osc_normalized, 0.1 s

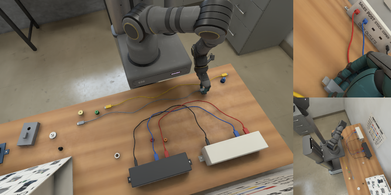R 202 268 13, 0 0 -100, 100 0 0, 13, tips 13 25 105, 18 50 106, 3 51 105. Base. Camera 586 -76 769, -49 5 -87, 25 97 -8

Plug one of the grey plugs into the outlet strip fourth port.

[0.000, 0.000, 0.000, 0.000, 0.000, 0.000, 1.00, 0.000, 0.000, 0.000, 0.000, 0.000, 0.000, 0.000, 0.000, 0.000, 0.000, 0.000, 0.000]
